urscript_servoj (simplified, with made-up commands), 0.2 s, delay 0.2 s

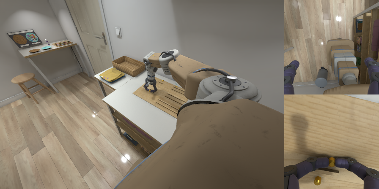R joints 80 47 -109 33 -68 18 69, 410 -577 6, 0 0 -100, 98 21 0, 7, tips 0 -11 128, 0 12 129. L joints 156 0 -136 82 -59 70 -106, 384 142 410, 0 0 -100, 0 -100 0, 126, tips 0 75 146, 0 -74 147. Torso joints 511. Base. Head -50 45. Camera 73 -65 583, 45 -54 -71, -77 -64 0
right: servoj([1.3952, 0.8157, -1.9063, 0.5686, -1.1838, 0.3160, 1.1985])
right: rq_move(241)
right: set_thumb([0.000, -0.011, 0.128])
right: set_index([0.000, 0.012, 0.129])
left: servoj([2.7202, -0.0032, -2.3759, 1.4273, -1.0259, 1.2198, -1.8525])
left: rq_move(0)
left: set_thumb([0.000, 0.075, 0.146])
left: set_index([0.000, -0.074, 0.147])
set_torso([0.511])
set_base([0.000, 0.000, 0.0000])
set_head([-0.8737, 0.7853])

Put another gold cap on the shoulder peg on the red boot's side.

right: servoj([1.4845, 1.0553, -1.7805, 0.9400, -1.2925, 0.1316, 1.2691])
right: rq_move(255)
right: set_thumb([0.000, -0.001, 0.122])
right: set_index([0.000, -0.006, 0.118])
left: servoj([2.7213, -0.0027, -2.3741, 1.4290, -1.0265, 1.2192, -1.8512])
set_head([-0.8709, 0.7849])
